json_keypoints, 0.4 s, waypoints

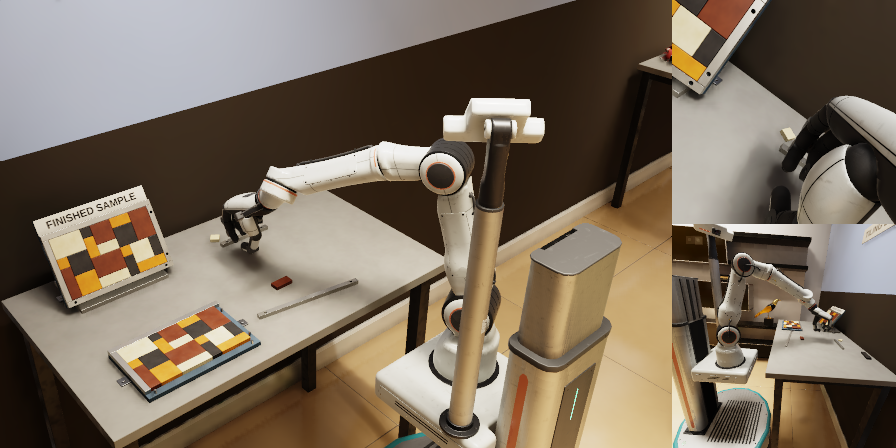R 653 235 906, 11 0 -99, 99 0 11, 8, tips 24 45 155, 25 88 156, 9 61 105, -14 57 94, -30 56 84. Base. Camera -754 1153 1982, 64 -57 -52, -66 -75 2
{"arm": {"points": [639.9, 235.2, 1025.7, 638.9, 234.7, 904.9, 666.9, 234.6, 908.0], "thumb": [24.5, 45.3, 154.7], "index": [25.2, 88.3, 156.4], "middle": [9.1, 61.3, 105.4], "ring": [-14.0, 57.1, 93.8], "little": [-30.3, 55.6, 84.5]}, "base": [0.0, 0.0, 0.000]}

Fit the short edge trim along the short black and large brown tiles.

{"arm": {"points": [749.9, 150.0, 989.4, 744.4, 149.3, 868.7, 772.7, 149.0, 870.7], "thumb": [24.5, 45.2, 154.5], "index": [25.1, 88.3, 156.4], "middle": [9.1, 61.4, 105.7], "ring": [-13.9, 57.2, 93.4], "little": [-29.9, 55.0, 84.6]}}
